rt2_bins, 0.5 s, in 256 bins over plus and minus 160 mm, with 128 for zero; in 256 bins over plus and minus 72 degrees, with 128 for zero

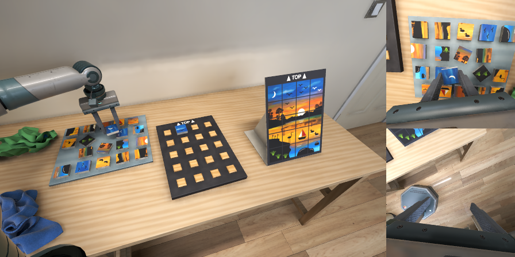R 386 -461 275, 0 0 -100, 0 -100 0, 128. L 564 530 68, 0 0 -100, -70 71 0, 50. Base. Head 17 44. Camera 132 25 611, 69 21 -70, 29 -96 0

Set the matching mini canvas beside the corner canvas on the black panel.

0 128 128 128 128 128 128 0 158 54 129 127 128 186 168 128 128 128 128 128
